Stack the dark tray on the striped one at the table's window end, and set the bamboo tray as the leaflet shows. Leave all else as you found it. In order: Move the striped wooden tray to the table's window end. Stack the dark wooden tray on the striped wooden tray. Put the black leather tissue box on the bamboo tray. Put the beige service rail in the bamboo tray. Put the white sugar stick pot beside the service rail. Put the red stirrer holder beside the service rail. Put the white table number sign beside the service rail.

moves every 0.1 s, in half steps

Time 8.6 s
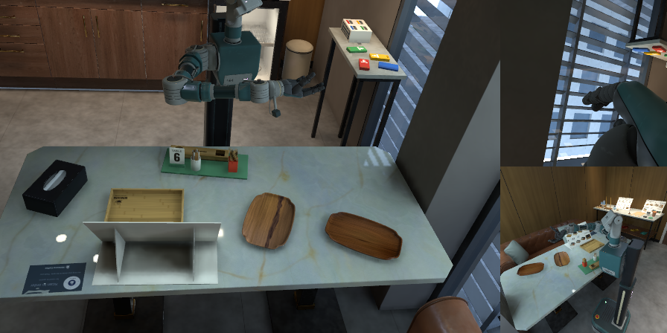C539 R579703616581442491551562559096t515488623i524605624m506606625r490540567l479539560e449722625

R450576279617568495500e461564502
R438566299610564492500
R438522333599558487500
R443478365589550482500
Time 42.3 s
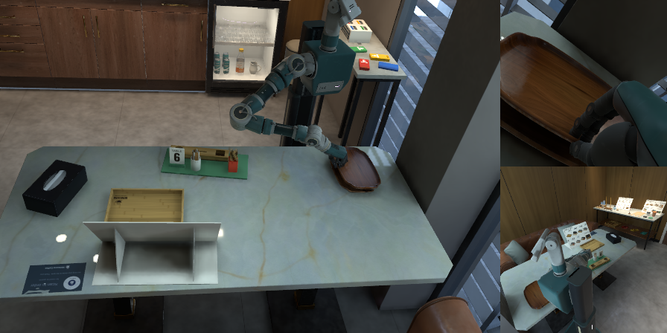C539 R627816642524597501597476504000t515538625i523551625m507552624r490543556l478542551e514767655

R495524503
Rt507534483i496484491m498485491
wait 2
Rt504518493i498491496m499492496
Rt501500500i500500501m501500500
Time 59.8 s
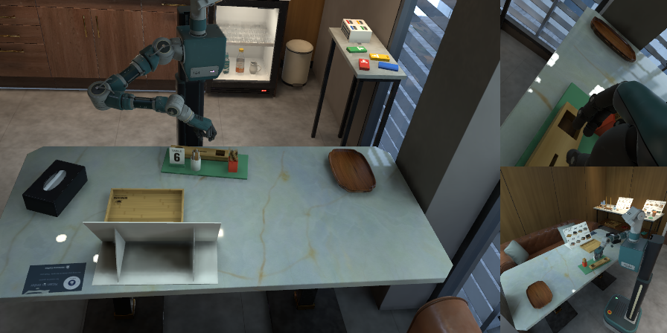C539 R473800655515599501598484508022t515528624i524565625m506565625r490540566l479539560e362759664

B478451500
B479453500
B481456500
B482459500
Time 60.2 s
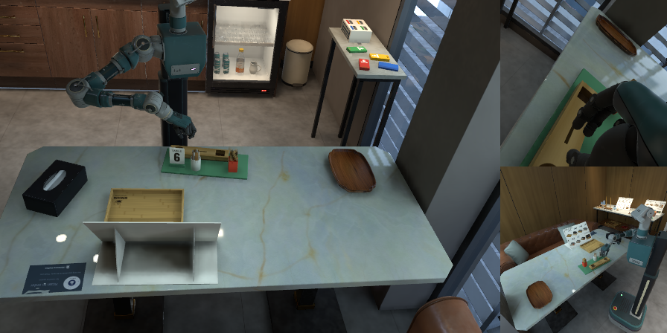C539 R451800657516599501598484508022t515528624i524565625m506565625r490540566l479539560e340759666

B483462500
B484465500
B486468500
B487472500
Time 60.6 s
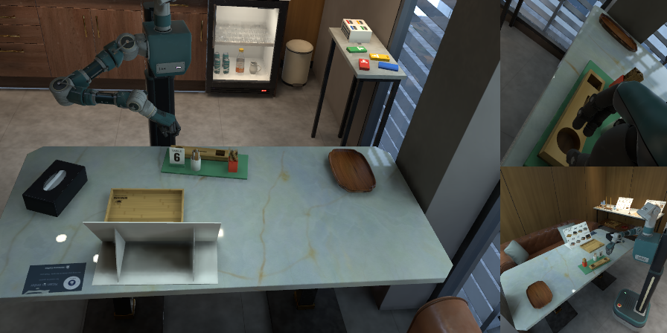C539 R434800659515599501598484508022t515528624i524565625m506565625r490540566l479539560e324759667

B489475500
B491479500
B492482500
B494486500
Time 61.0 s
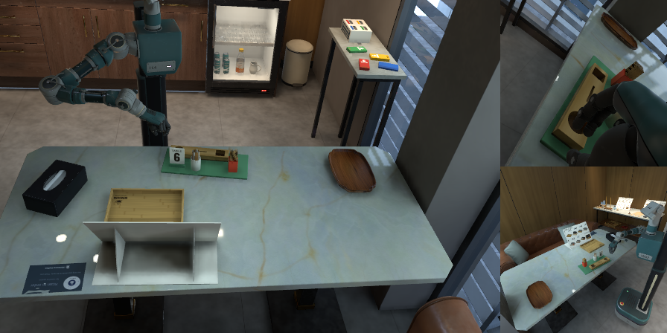C539 R424800660515599501598484508022t515528624i524565625m506565625r490540566l479539560e313759668

B495490500
B497494500
hold
hold
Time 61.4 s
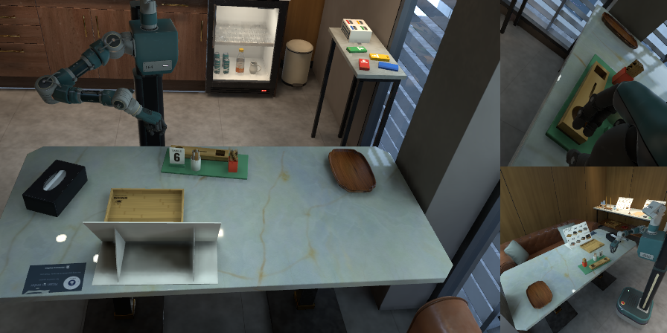C539 R421800660515599501598484508022t515528624i524565625m506565625r490540566l479539560e310759669

R499500498
R482498488500502500500
R462498472499504503500
R438498450499506503500
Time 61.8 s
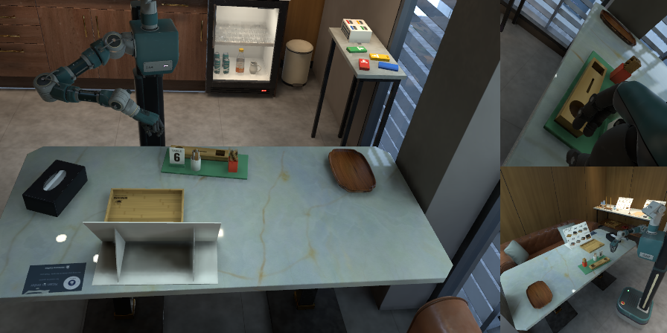C539 R417800657515599501599485507022t515528624i524565625m506565625r490540566l479539560e307757671

R421498430501508504500
R411496422501510504500
R408496422499512506500
R407496420499512506500
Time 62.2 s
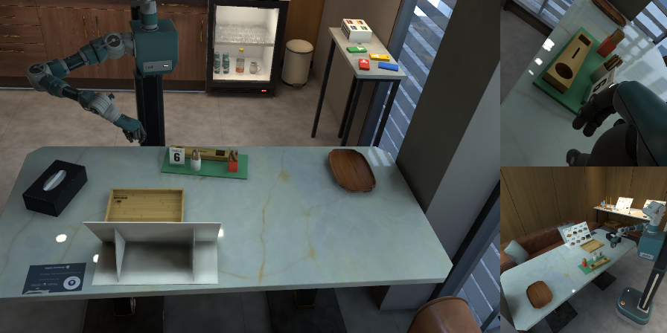C539 R399799640512599500599488500022t515528624i524565625m506565625r490540566l479539560e299748678

R407498420499510506500
R407498420501510504500
R407496420501510504500
R407496420500510507500
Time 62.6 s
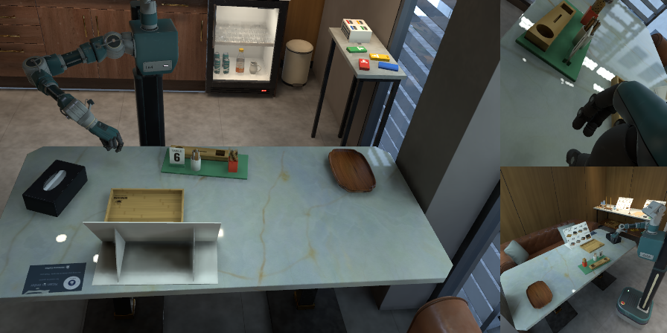C539 R378799622509600500599491492022t515528624i524565625m506565625r490540566l479539560e296744681

R407496420500510507500
R410496421499510506500e509498485
R408498422501510504500
R407496420500510507500
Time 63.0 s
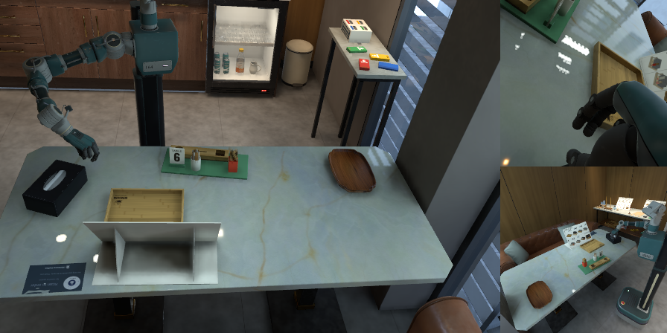C539 R358798605505600499599495485022t515528624i524565625m506565625r490540566l479539560e297744678

R408498422500510507500
R411496422499510506500
R417496428501510504500
R435496445501508504500
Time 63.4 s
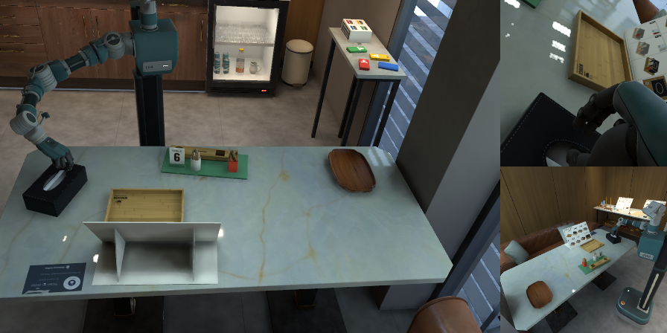C539 R338798587502600500597498478022t515528624i524565625m506565625r490540566l479539560e304748670

R457498464501506504500
R480498484
R495498496
hold
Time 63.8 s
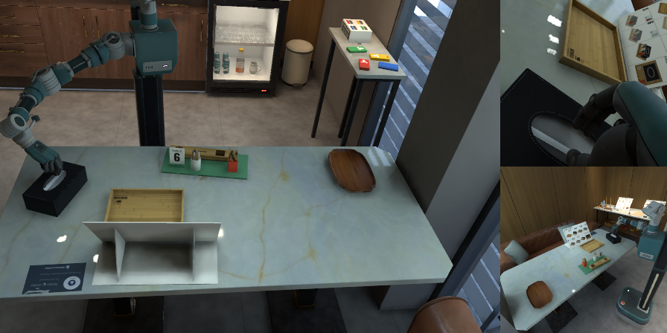C539 R332798582501600500597499475022t515528624i524565625m506565625r490540566l479539560e309748666

hold
Ri500501500
Rt500493502i500511501m501505501r500500501
Rt498472501i500528499m500516501r499501515l500499504
R502498503t498455494i499546492m500540496r498524542l499505528
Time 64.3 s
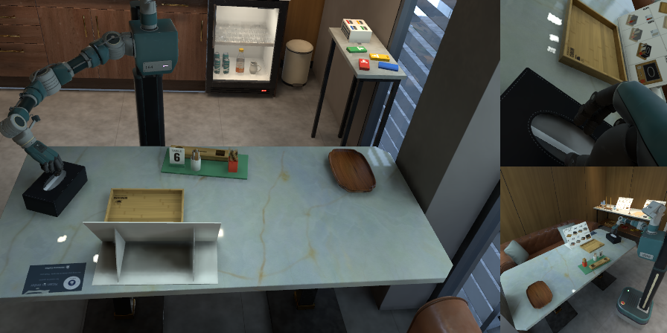C539 R332798582500600500597500475039t515519626i524577626m506571626r490540569l479539561e309748666

Rt500447482i498549484m498554486r495565545l494539545
Rt501462482i497534485m498547482r498588521l490579524
Rt501479487i498520488l490577499
Rt501493494m499511493r502532489l494548479
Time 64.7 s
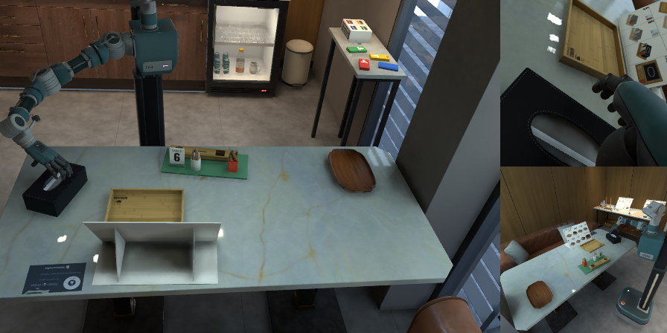C539 R332798582500600500597500475096t515466609i521626610m504627610r486622610l470608599e309748666

Rt501497497r501509495l500516486
R502502503l501505493
R505524504
R508546504499500503500l500502497
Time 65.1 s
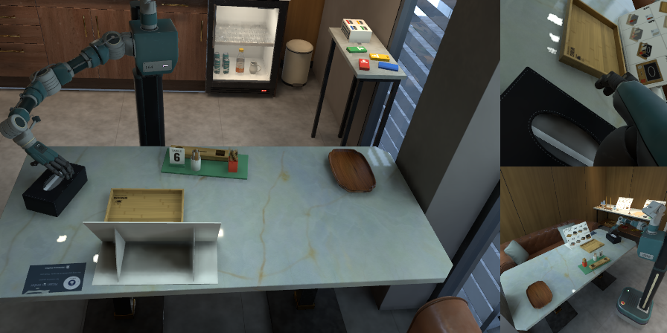C539 R333800582500600500597500475096t516464607i521630607m504630608r487631605l469623586e309749666

R508556504
R505552504
R502530503
hold
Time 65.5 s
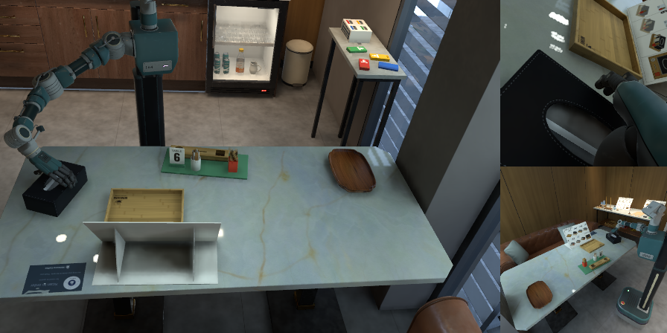C539 R333811582499600500597501475096t516463607i521630607m504630608r487631605l470623586e311753665

R502498503
R502498503
hold
hold
R501496502
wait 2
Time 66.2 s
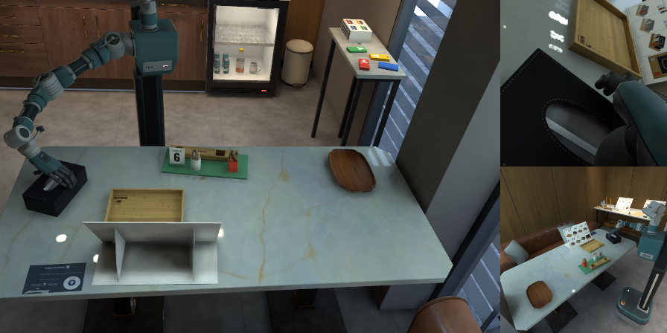C539 R333810582499600500597501475096t516463607i521630607m504630608r487631605l470623586e311753665

hold
Rt499505504i500495504m500495504r500494505l502495506
hold
Rt500504504i500495504m500495504r500494505l501495506
Rt500503503i500496504m500495504r500494504l500495505
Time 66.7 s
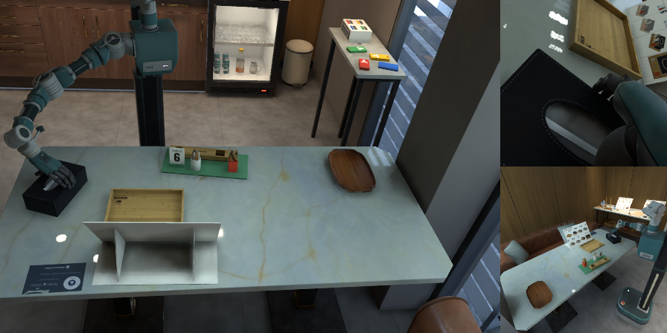C539 R333810582499600500597501475096t515468611i521625611m504625612r488624610l472617593e311753665

Ri500496503m500495504r500494504l500495504
Rt500503502i500501499m500495504r500497502l500495504
R499498503t500504502m500495504r500501499l500495504
Rt500504502i500502498m500498502l500495504
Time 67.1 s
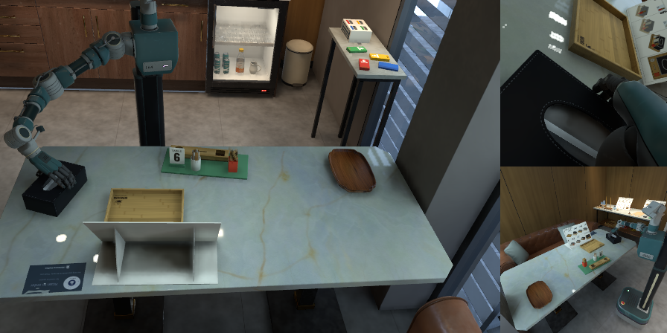C539 R333810582499600500597501475096t515472614i521625611m504621617r488622612l471610598e311753665

Rt500504503m500500499l500495504
R501498504t500504503i500501500m500498501l500498502
Rt500510505i500496503m500494502r500499501l500506495
Rt501521507i499489505m500489503r500498501
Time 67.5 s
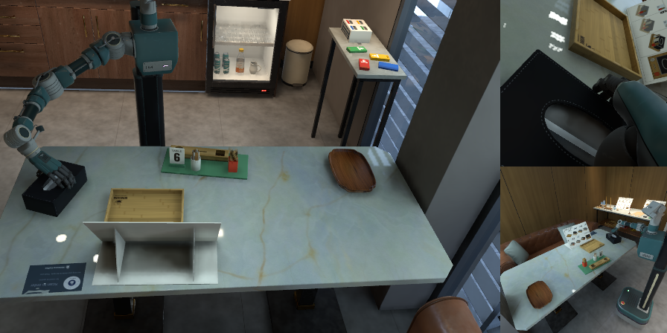C539 R333810582499600500597501475096t515476616i521624612m504622616r487623611l472608599e311753665

Rt502530509i499485507m500486504r500496502
Rm500485504r500495502
Rt502529508i500487505m500485504
hold
Rt501528508
Ri500487506m500484504
hold
R502486503
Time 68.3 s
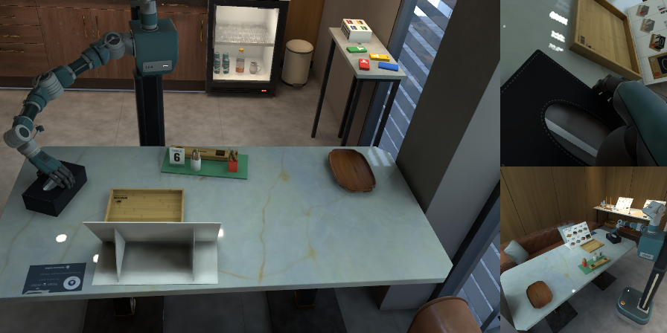C539 R333810582499600500597501475096t515478617i521622613m504621617r487622611l472611598e311753665

R502464503e495482496
R521444496499508498500
R556438487499522498500t499526508
R593454477499534498500
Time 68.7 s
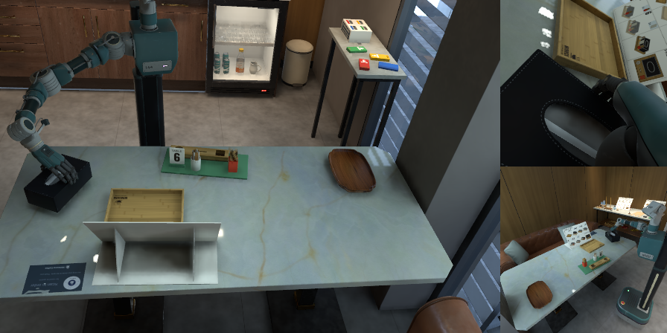C539 R338802581500600500595501468096t516478617i521622613m504621617r487622611l472611598e309749666

R613472469500542500500
R623486465500546500500
R625490464497548499500
R624492466497548499500
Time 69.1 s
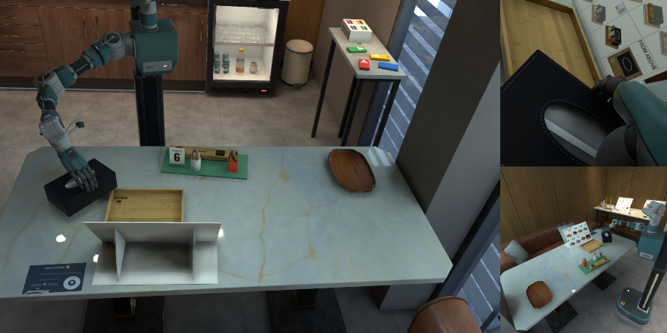C539 R366798572499600501577501436096t515478617i521622613m504621617r487622611l472611598e314750662

R624494466499548498500t499526508m501483505e555502459
R626496465499546498500
R625496464498546501500
R625494464498548501500
